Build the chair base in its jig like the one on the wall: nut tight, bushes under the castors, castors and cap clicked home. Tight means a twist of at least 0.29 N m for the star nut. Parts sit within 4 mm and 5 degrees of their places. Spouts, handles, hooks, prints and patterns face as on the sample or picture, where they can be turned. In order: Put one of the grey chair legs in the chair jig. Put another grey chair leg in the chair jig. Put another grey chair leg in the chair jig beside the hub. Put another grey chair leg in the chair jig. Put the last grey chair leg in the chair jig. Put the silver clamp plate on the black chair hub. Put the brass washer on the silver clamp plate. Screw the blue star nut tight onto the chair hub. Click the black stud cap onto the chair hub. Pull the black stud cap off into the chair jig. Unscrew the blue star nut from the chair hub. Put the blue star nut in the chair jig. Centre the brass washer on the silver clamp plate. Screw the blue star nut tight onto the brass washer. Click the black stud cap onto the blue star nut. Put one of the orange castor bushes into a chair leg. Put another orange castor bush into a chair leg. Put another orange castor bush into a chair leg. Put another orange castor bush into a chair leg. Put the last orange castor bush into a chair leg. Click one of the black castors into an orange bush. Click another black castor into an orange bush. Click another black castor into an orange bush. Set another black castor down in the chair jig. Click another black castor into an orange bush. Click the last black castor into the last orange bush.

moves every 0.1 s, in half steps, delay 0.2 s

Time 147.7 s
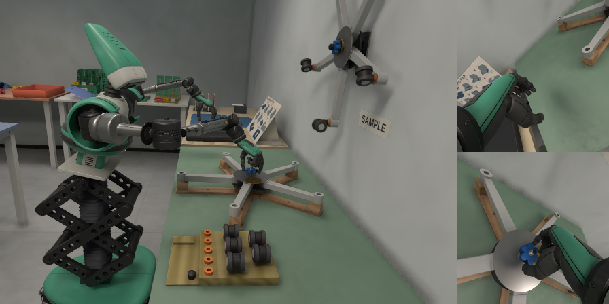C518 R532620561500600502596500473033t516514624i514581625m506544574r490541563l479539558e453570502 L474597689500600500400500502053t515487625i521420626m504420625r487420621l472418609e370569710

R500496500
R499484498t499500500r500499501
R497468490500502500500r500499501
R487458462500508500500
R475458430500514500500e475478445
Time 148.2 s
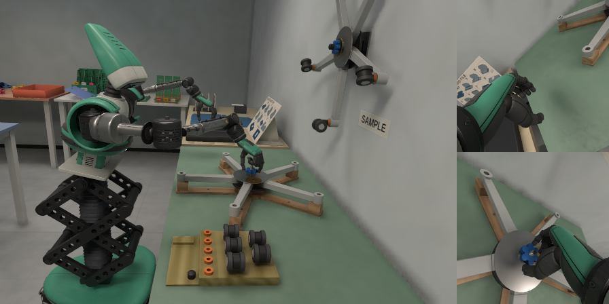C518 R532619562500600501596500472032t516514624i515580625m506543574r490541565l478539560e454569502 L474597689500600499400500502053t515487625i521420626m504420625r487420621l472418609e369569710

R468472405500518500500e467484430
R465490394500520500500e459494423
R462504390501520502500e455502426
R462510392501522502500
R462512392501522502500
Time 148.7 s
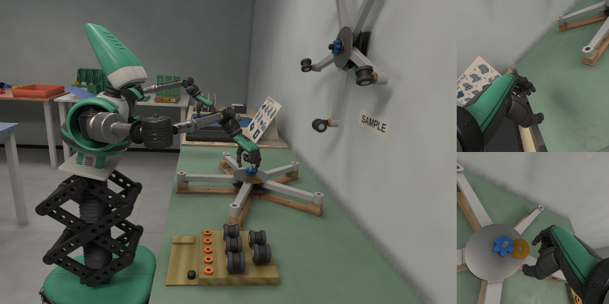C518 R526611545501600501592500461032t515514624i515580625m506543574r490540566l478539560e447566489 L474597689500600499400500502053t515487625i521420626m504420625r487420621l472418609e369569710

R462516392498522501500
R464514392498522501500
R464512392498522501500
R464512392501522502500
R462514392501522502500e435504455
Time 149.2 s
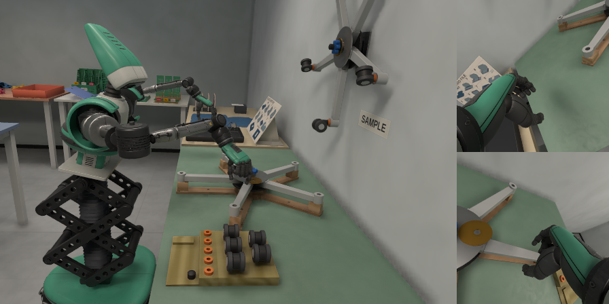C518 R516615517501600501583500444032t515514624i515580625m506543574r490540566l478539560e433569471 L474597689500600499400500502053t515487625i521420626m504420625r487420621l472418609e369569710

R462514392500522500500e434502459
R462512392498522501500
R462512392498522501500
R464512392500522500500
R464514392500522500500
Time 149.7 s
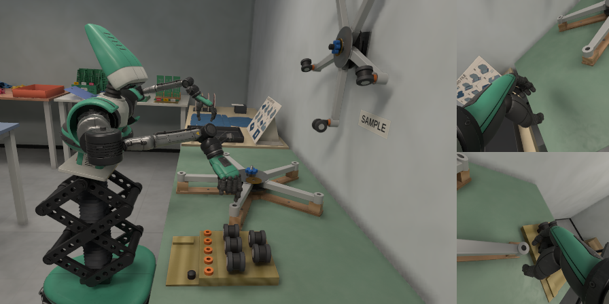C518 R506618490501600501570500429032t515514624i515580625m506543574r490540566l478539560e416571460 L474597689500600499400500502053t515487625i521420626m504420625r487420621l472418609e369570710

R464514392498522501500
R464512392498522501500
R462512392500520500500
R462512392500520500500
R462514392500522500500
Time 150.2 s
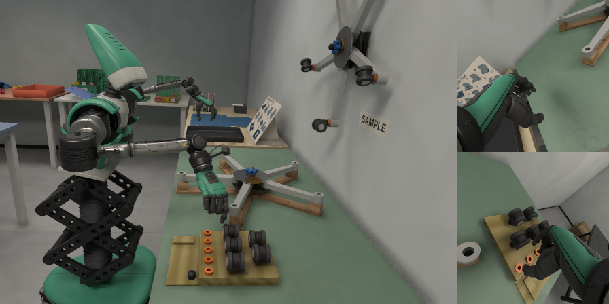C518 R496622462501600500555500417032t515514624i515580625m506543574r490540566l478539560e401573455 L474597689500600499400500502053t515487625i521420626m504420625r487420621l472418609e369570710

R463516394500522500500
R465520396498520501500
R469524409498518501500
R474526426500516500500
R483526455
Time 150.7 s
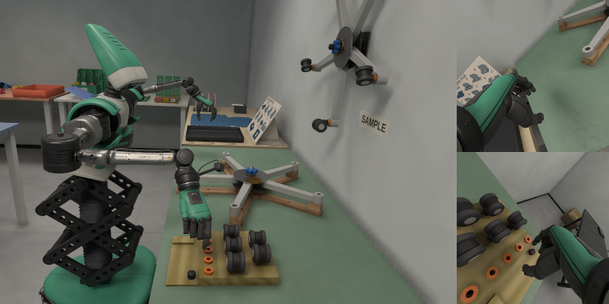C518 R487625437501600501541500409032t515514624i515580625m506543574r490540566l478539560e391574453 L474597689500600499400500502053t515487625i521420626m504420625r487420621l472418609e369570710

R492524479498504501500
R498514494
hold
R500500500
hold
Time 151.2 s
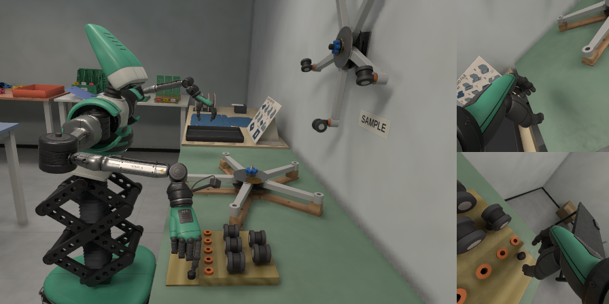C518 R482631424500600500532500405032t515514624i515580625m506543574r490540566l478539560e389574453 L474597689500600499400500502053t515487625i521420626m504420625r487420621l472418609e369570710

hold
Rt500505500i500495500
hold
Ri500495500
Rt500504500i500496500
Ri500496500
Rt500504500i500497500
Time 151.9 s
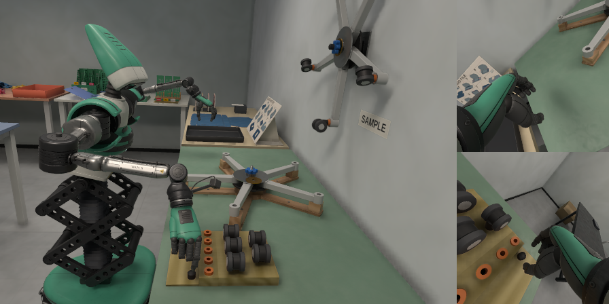C518 R482632424500600500532500405026t515518624i515575625m506543574r490540566l478539560e389574453 L474597689500600499400500502053t515487625i521420626m504420625r487420621l472418609e369570710

Rt500502500
Rt500509498i501491498m500500498r500500498l501500498
Rt500501500i500498500m500501500r501500500l501500500
Rt501509498i501492498m500500499r500500499l500500499
R500506500t500497501i499504501m500500501r500500501l500500501
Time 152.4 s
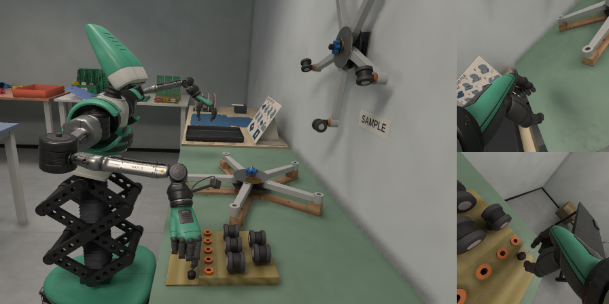C518 R482632424500600500532500405020t515522624i515571625m506543574r490540566l478539560e389574453 L474597689500600499400500502053t515487625i521420626m504420625r487420621l472418609e369570710

R502516501
R504532501
R504544501
R502544499
R500534500
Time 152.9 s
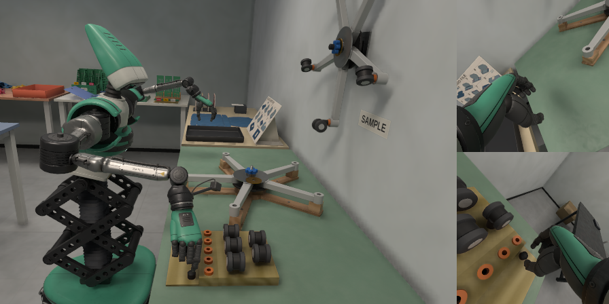C518 R483634424500600500532500405017t515525624i515569625m506543574r490540566l479539560e390574453 L474597689500600499400500502053t515487625i521420626m504420625r487420621l472418609e369570710

R500518500
R500508500
hold
hold
Rt500503500i500498500
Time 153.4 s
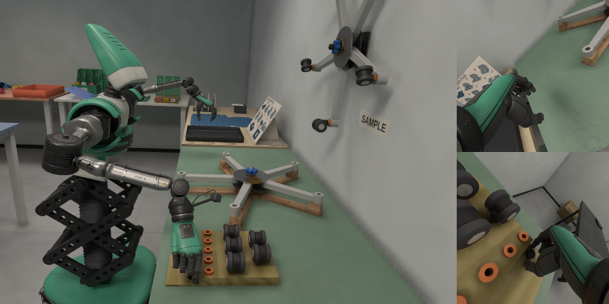C518 R483642424500600500532500405018t515524624i515570625m506543574r490540566l479539560e392574454 L474597689500600499400500502053t515487625i521420626m504420625r487420621l472418609e369570710

Rt500505500i500496500
Rt500505500i500495500
Rt500505500i500495500
Rt500504500i500495500
Rt500504500i501495500
Rt499500500i500498500
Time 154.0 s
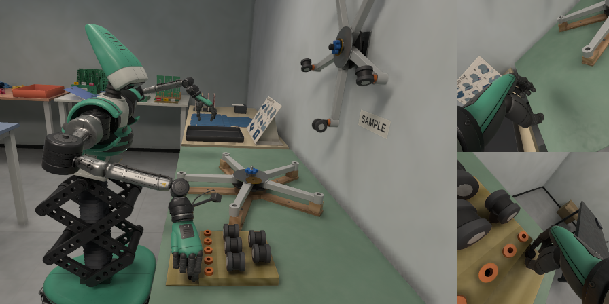C518 R483642424500600500532500405011t515529624i515566625m506543574r490540566l479539560e392574454 L474597689500600499400500502053t515487625i521420626m504420625r487420621l472418609e369570710

Rt500504498i501495498m500500499r500500499l500500499
Rt501509497i501491497m500500497r500500497l500500497
Rt501512497i501489497l501500497
Rt501509498i501492498m500500497r500500497
Rt501505499i501495499m500500497r500500497l501501498
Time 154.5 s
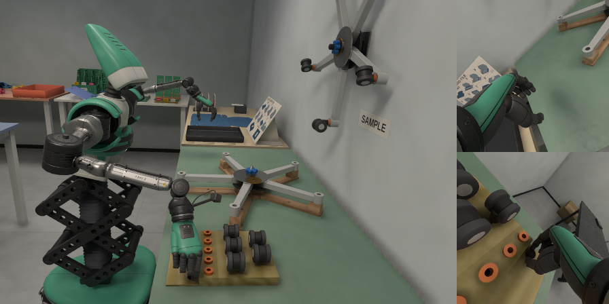C518 R483642424500600500532500405008t515531624i515563625m507544573r490540565l479539558e392574454 L474597689500600499400500502053t515487625i521420626m504420625r487420621l472418609e369570710

R500496500t501503499i501497499m500500497l500500498
R500482500m500500497r500501498l500500498
R501464504500498500500t500504499i500496499l500501498
R507438523500494500500
R515422545500488500500
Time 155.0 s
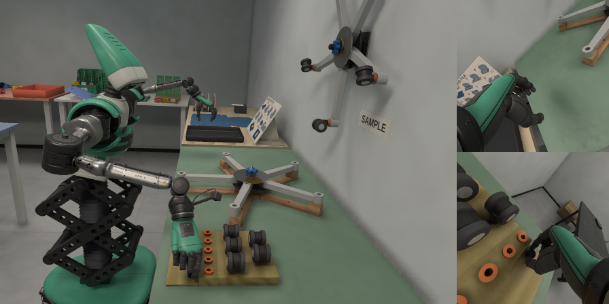C518 R483640424500600500532500405008t516531624i516564625m507544568r490541560l479540555e392574454 L474597689500600499400500502053t515487625i521420626m504420625r487420621l472418609e369570710

R525426572500482500500t500505499r499501499
R531444591500476500500t500506499i501494499m500501499
R535464604500472500500t500507498i501493498m500501498r500501498l500500499
R536476608500470500500t501508498i501492498m500500497r500501498
R536482610502470499500t501504499i501496499m500500498
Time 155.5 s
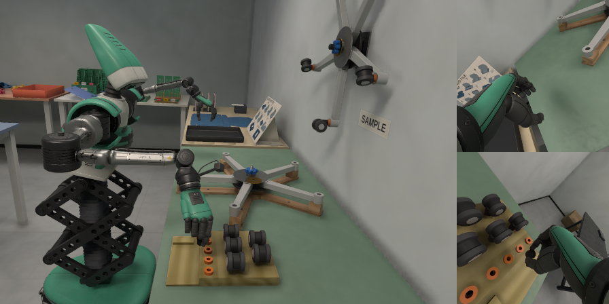C518 R489624440501600499546499411008t515531624i515564625m507544567r490542559l479541553e391573454 L474597689500600499400500502053t515487625i521420626m504420625r487420621l472418609e369570710

R536484610502470499500m499500500
R536484610501470502500t500504499m500500502r500500501l500500501e546494507
R536484610501470502500i500496499e551490510
R536482610502470499500r500499501e552488514
R536486610502468499500e555488517
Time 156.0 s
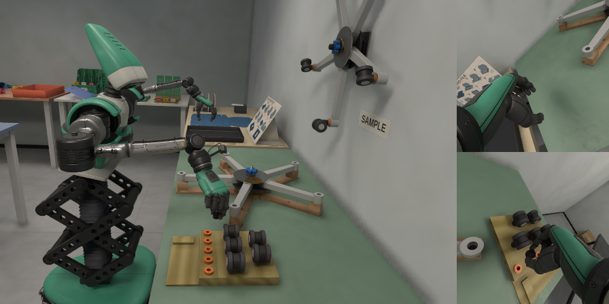C518 R498620465500600500565499424008t516531624i516564625m506544565r490542558l478541553e400573455 L474597689500600499400500502053t515487625i521420626m504420625r487420621l472418609e369569710

R538486610500468500500e556490521
R536484610500468500500
R535486611502470499500
R536484610502470499500
R536484610502470499500
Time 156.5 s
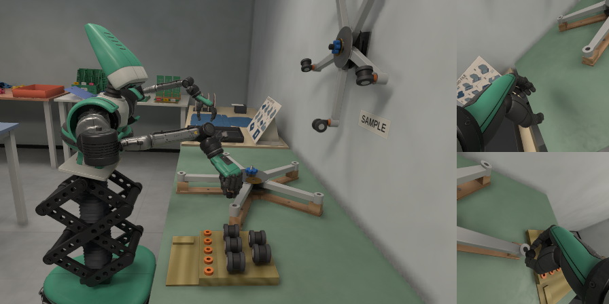C518 R509616496500600500585500448008t516531624i515564625m507544566r490541559l478541553e415570460 L474597689500600499400500502053t515487625i521420626m504420625r487420621l472418609e369569710

R536484610500468500500e563488544
R536484610500468500500e560486547
R536484610501470498500e559486553
R536484610501470498500t501505499i501495499
R536484610502470499500t501506498i501493498r500501499
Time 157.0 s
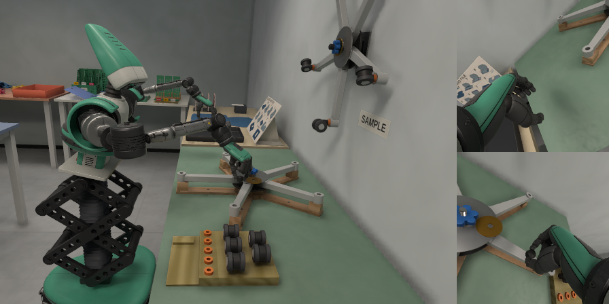C518 R518612524500600501596501473008t516531624i515564625m507544566r490541559l478541553e431568470 L474597689500600499400500502053t515487625i521420626m504420625r487420621l472418609e369569710

R536486610500470500500t501507498i501492498m500500498r500501498l500500499
R536488608500472500500t500508498i501491498l500501498
R533492597501474498500t500510497i501490497m500501498r500501498e539494563
R526498582501478498500m500501498e531494556
R518506553501486498500t501511497i502490497
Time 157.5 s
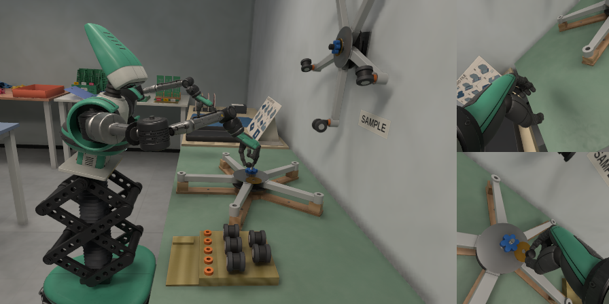C518 R528609552499600501600501498007t516531624i515563625m507544564r490542557l478541552e446566487 L474597689500600500400500502053t515487625i521420626m504420625r487420621l472418609e369569710

R508512529
R503510510500498500500t501510498i501491498
Rt501506499i500494499
Rt501504499i500496499m500499502r500499501
Rr500499502l501499501
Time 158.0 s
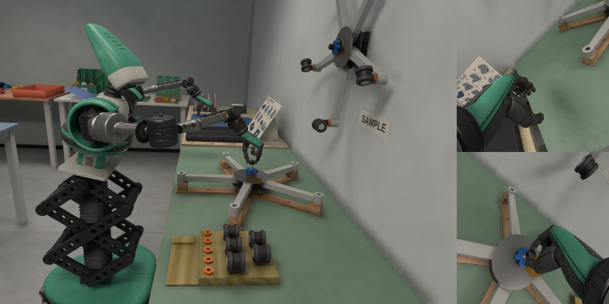C518 R532611563500600501600500507007t515532624i516563625m507545563r490543556l478542551e451566496 L474597689500600499400500502053t515487625i521420626m504420625r487420621l472418609e369569710

Rt500504499m499499503l501499502
hold
hold
R500504500499500498500
R501508502
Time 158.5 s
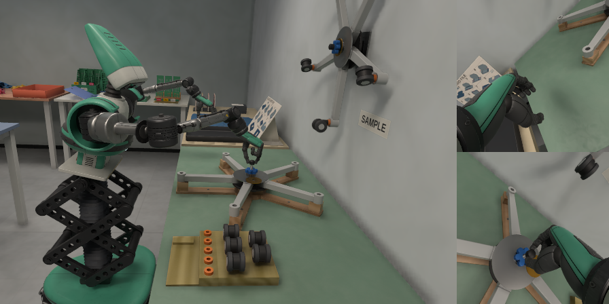C518 R532611563500600501600500507008t516531624i515564625m506544566r490542558l479541553e451566496 L474597689500600499400500502053t515487625i521420626m504420625r487420621l472418609e369569710

R501512502
R500514500
R500516500
R498516499
hold
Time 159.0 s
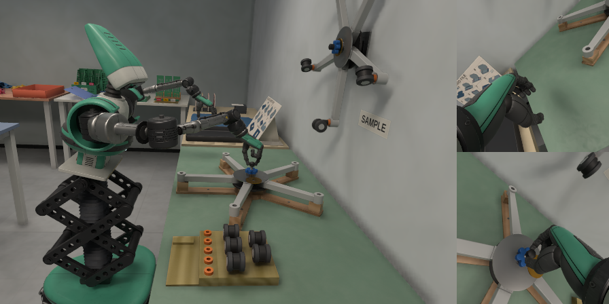C518 R532613563500600501600499507008t516531624i515564625m506544566r490542559l479541553e451567496 L474597689500600499400500502053t515487625i521420626m504420625r487420621l472418609e369569710

R500502500
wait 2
Rt500503499i500496499m500500501r500500501
Rt500501500i500499500r500500501
Rt500499500i500501500m500500499r500500499
Rt500499500i500501500m500500499r500500499
Rt500498500i500502500
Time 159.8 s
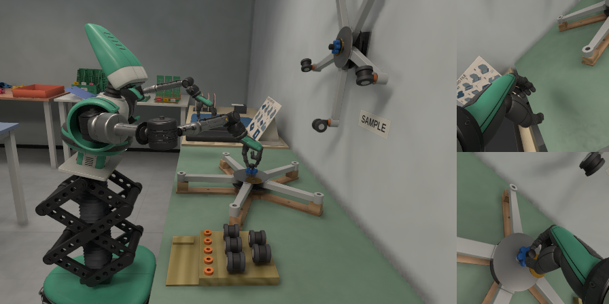C518 R532615563500600501600499507008t516531624i515564625m506544566r490542559l479541553e451568496 L474597689500600499400500502053t515487625i521420626m504420625r487420621l472418609e369569710

Rt500497500i500503500
Rt500495500i500505500m500500502r500500501l500500501
Rt500495500m500500505r500499504
Rr500499505l500500503
Rm500501504r500499505
Rm500501503r500499503
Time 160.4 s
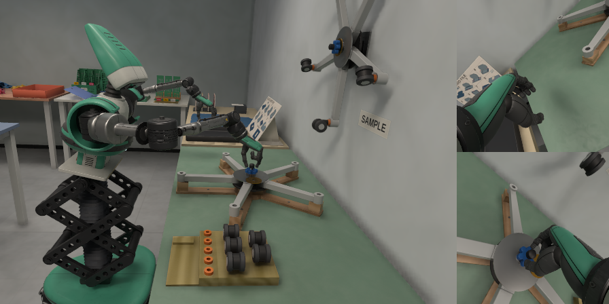C518 R532615563500600501600500507017t515524624i515570626m506543569r490541561l478541554e451568496 L474597689500600499400500502053t515487625i521420626m504420625r487420621l472418609e369569710

Rm500500502l500500502
R499498498m500500502r500500501
R499490498m500500502
R499480498m500500502l501498502
R501476498r500500501
R501480498502500499500l500499501
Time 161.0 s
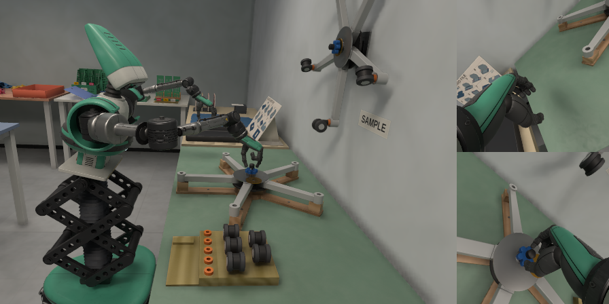C518 R532615563500600501600500507019t515523624i515570626m506544573r490540565l478541558e451568496 L474597689500600499400500502053t515487625i521420626m504420625r487420621l472418609e369569710

R499488498
hold
hold
hold
Rt500505500i500494500
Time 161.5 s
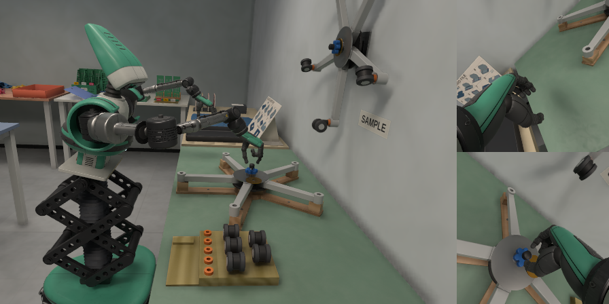C518 R532611562501600502600499508018t515523624i515570626m506544574r490540566l478539560e451567495 L474597689500600499400500502053t515487625i521420626m504420625r487420621l472418609e369569710

Rt500511500i501489500
Rt501514497i502486496m500500499r500500499l501500499
Rt499500500i500498500m500500501r499500500l501500500
Rt499501501i499500501
Rt499499502i499501502m500500501
Rt500502500i500498500
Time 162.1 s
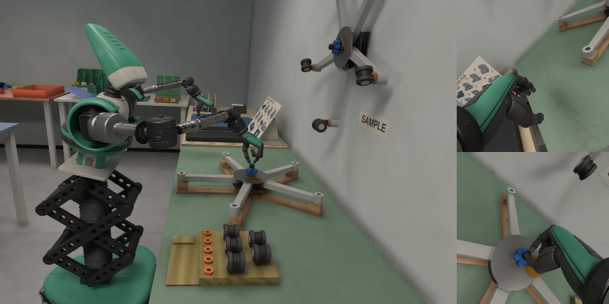C518 R532611562501600502600499508004t515533623i516560625m506543574r490540566l479539559e451567495 L474597689500600499400500502053t515487625i521420626m504420625r487420621l472418609e369569710

Rt500502500
hold
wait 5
R500504500
R500512500
R500520500
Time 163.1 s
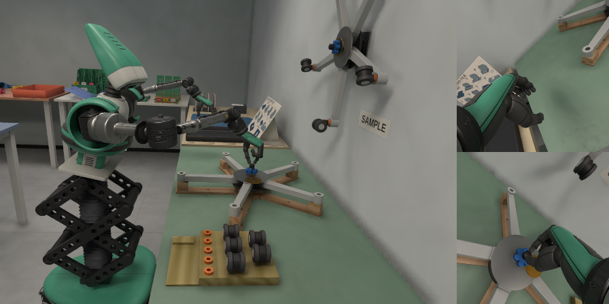C518 R532611562501600502600499508002t515535625i516559625m506543575r490540566l479539559e451567495 L474597689500600499400500502053t515487625i521420626m504420625r487420621l472418609e369569710

R500524500
R499530498
R499538498499500502500
R501540498
Rt501500500
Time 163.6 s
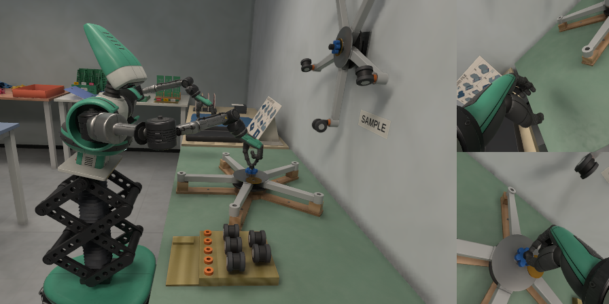C518 R532612562502600502600498508002t514534625i516559625m506544575r490540566l479539559e451568495 L473597689500600499400500502053t515487625i521420626m504420625r487420621l472418609e369569710

Rt502500500
hold
Rt502500500
R501530498t502493500i499508500e500500500
R501516498t503486500i499514500
R501504498t503485500i499516500
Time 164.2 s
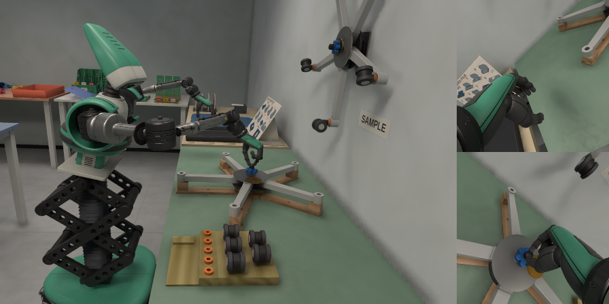C518 R532613562502600502600498508003t514534624i516559625m506544575r490540566l479539559e451568495 L473597689500600499400500502053t515487625i521420626m504420625r487420621l472418609e369569710

R502484499t501491500i499509500
R498474501t499499500i500500501
Rt498503501i500496501
Ri500496500
hold
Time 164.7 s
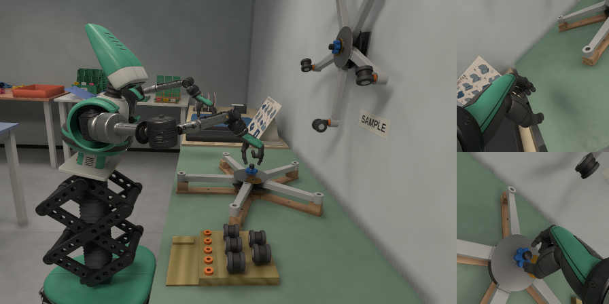C518 R532611562501600501600499508023t516520624i515574626m506543575r490540566l479539559e451567496 L474597689500600499400500502053t515487625i521420626m504420625r487420621l472418609e369569710

R500506500
R500512500
R498516499
R499518498
R500514500
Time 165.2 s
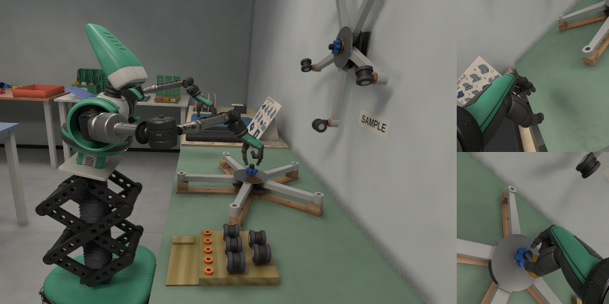C518 R532613562501600501600499508019t515523625i515571625m506543575r490540566l479539559e451567496 L474597689500600499400500502053t515487625i521420626m504420625r487420621l472418609e369569710

hold
hold
hold
Rt500505500i500495500
hold
Rt500505500i500494500
